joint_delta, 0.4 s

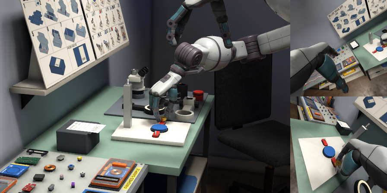R joints 89 35 -70 104 50 -63 28, 744 6 48, 0 0 -100, 79 62 0, 8, tips 17 38 153, 27 77 156, 9 55 88. L joints 95 87 -34 123 85 -86 35, 567 445 426, 0 0 -100, -100 0 0, 119, tips 22 14 152, 30 -130 154, 6 -130 154. Torso joints 411. Base. Camera 436 1715 662, 21 -93 -30, -98 -22 1

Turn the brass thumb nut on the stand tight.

R500500500500500498501508t504494500i497504500m500500500 B500500500
